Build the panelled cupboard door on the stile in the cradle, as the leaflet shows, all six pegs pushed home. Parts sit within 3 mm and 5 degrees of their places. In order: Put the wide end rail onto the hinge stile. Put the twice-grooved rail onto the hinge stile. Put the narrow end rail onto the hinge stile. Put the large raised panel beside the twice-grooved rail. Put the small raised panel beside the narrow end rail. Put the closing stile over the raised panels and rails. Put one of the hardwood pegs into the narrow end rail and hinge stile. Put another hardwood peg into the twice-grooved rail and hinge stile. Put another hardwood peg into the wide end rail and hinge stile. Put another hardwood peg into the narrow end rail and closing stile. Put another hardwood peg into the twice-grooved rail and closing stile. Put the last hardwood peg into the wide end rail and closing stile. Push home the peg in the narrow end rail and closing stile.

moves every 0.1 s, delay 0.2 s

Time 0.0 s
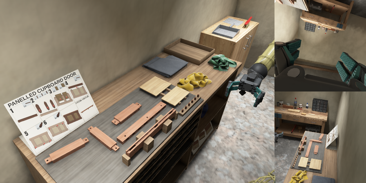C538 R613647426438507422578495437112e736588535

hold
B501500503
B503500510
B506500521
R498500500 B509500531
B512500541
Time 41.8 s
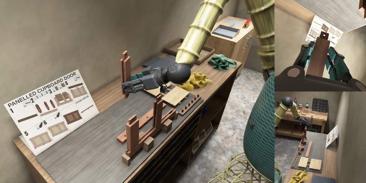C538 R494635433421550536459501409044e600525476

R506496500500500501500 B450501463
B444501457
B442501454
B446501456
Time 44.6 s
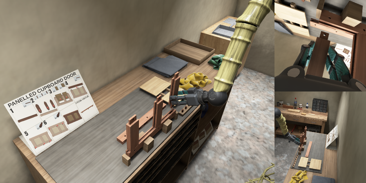C538 R553683466434550556435500424044e635550479

R500506500
R500503500
hold
hold
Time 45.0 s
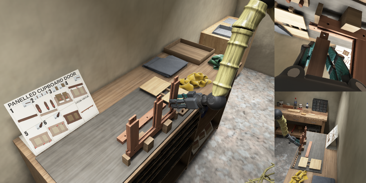C538 R553687466434550556435500424044e631554479

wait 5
R501499499
hold
hold
hold
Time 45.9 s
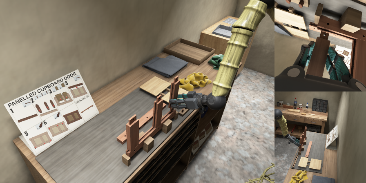C538 R553687465434550556435500424044e631554479

R500503499
R500506498
R500508498501500501500
R500508499
R500508499
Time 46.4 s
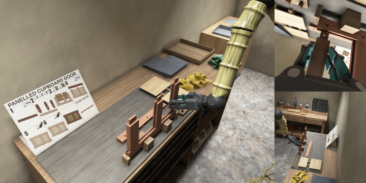C538 R553688465434550556435500424044e630555479

R500508499
R501505500e498505504
R501502500
R500501500
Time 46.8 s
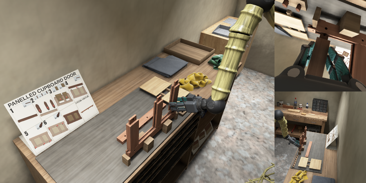C538 R553692465434549557435500424044e627558478

hold
R500500499
R500503500500500499500
R500507500
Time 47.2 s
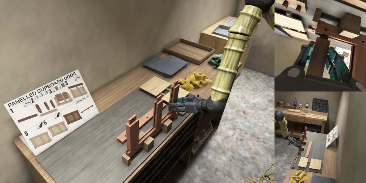C538 R553693465434549556435500424044e627559479

R500509500
R500508500500499500524
R500504500
hold
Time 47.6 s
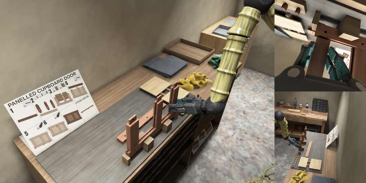C538 R553696465434550556435500424044e626561479

hold
hold
hold
R514489489499500500500
R527476481498500500497e517477497
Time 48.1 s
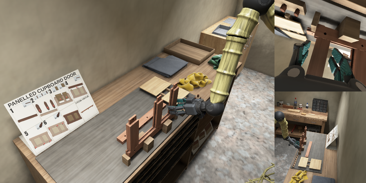C538 R553697465434550556436500424069e625562479

R528465489495498502500e532470514
R523460505491496503495e547468532
R519458517489495504500e559469546
R517458521487495504497e567475553
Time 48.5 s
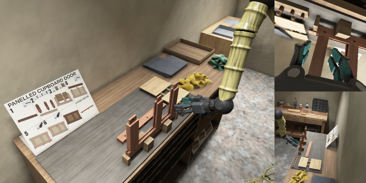C538 R560690460433551554436498423066e633554480

R514462523486495503500e570483555
R511469526486496502495e570492554
R506479533485496500500e566502553
R503488538485496499496e562509550
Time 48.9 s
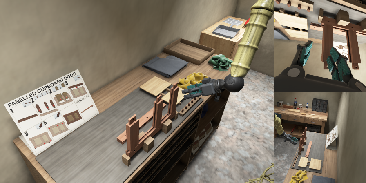C538 R569671468427556538443479421058e660542501

R499497543484496498500
R496505546483497496495
R493509548483497495500
R492512548484496495494
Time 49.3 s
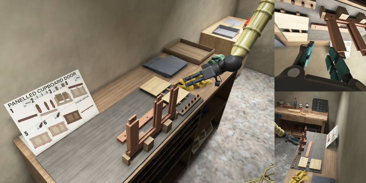C538 R570665484426564521447462424048e685546523

R492515547486496496500
R491518546487496497500
R490520544488495497500
R489522544489495498500
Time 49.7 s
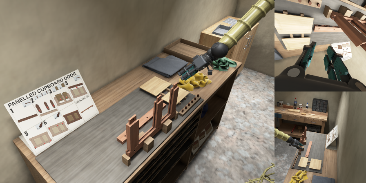C538 R567669502430571503447450431037e694550530

R488523543490495498500
R488525542491494499495e471519505
R487526542491494499500e473527512
R488527542491494499500
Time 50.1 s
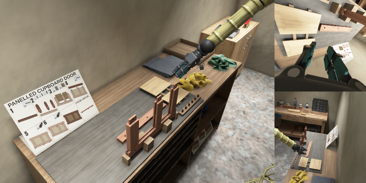C538 R562679524434573483450440438037e684551528

R488526542491494499500
R488526541491494500500
R487525541491494500500
R487526542491494499497
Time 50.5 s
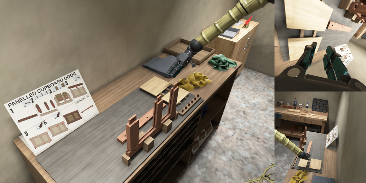C538 R556691542438571466455432442032e672564533

R487526542491495499507e477555515
R487526541492495500500
R489524540492495500500e476562510
R489523538492495500500e468564500
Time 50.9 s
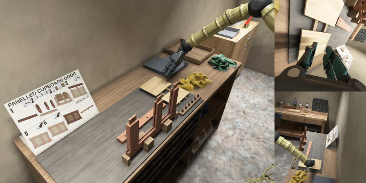C538 R551702561443566451458425448029e660586538

R490520528494496500500e469557495
R490515514496498501500e481541495
R493508505498500501500
R496504500
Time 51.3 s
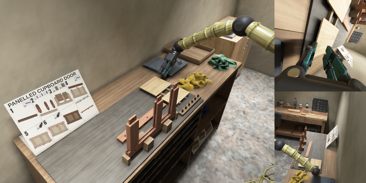C538 R547711576448561440461421453029e648612539

hold
hold
hold
R500499499
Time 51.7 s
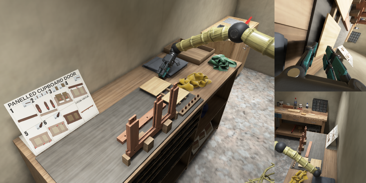C538 R544715578448559438462419455029e645619539

hold
hold
R496505493
R492510487
R490513484
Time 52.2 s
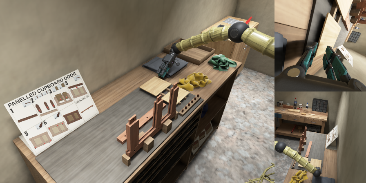C538 R544715578448559438462419455029e645619539

R491510486500501501488
R496499492499501502500
R500487498497501503472
R501478500494500506500
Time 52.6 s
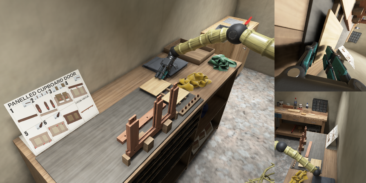C538 R540720572448558438462419455028e642620537

R499475498491500508500
R497473496491500508500
R495471494493499507500e509495506
R496465495494499506500e512490506
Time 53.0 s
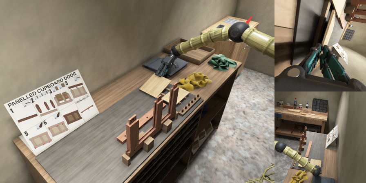C538 R540713571444551435467414462009e646619539

R498462497494500506500e510487505
R500474499496500504500e505492503
R500491499
hold
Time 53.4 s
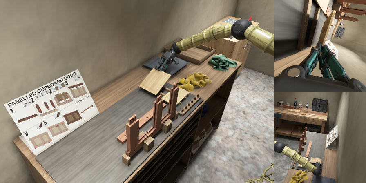C538 R538698569439536430477407472007e650614541

hold
R497488483494507499500
R494478468490513498500
R494472460489515497500
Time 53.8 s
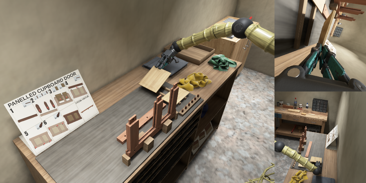C538 R538696569439535429478406473007e650614542

R494473461489515496500e522457499
R493475463489515496500
R494476464489514496500
R494475462489514496500
